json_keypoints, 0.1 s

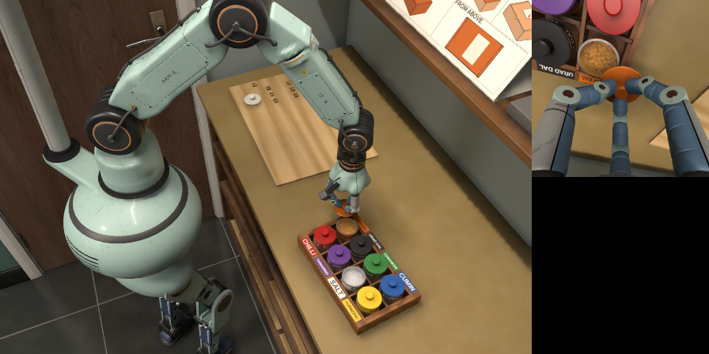R 263 -425 104, 0 1 -100, 62 78 1, 12, tips 0 -13 146, 13 7 146, -12 7 146. Base. Camera -448 -759 1090, 51 42 -75, 60 -80 -4
{"arm": {"points": [262.5, -426.2, 224.3, 253.2, -437.8, 104.2, 272.8, -413.1, 104.4], "thumb": [0.0, -12.8, 146.0], "index": [12.6, 7.3, 146.1], "middle": [-12.2, 6.9, 145.8]}, "base": [0.0, 0.0, 0.000]}

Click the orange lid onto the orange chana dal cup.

{"arm": {"points": [240.9, -444.2, 218.4, 234.2, -451.6, 98.4, 246.8, -436.0, 98.4], "thumb": [0.0, 4.3, 136.0], "index": [-9.6, -6.4, 130.1], "middle": [10.0, -5.8, 130.6]}}
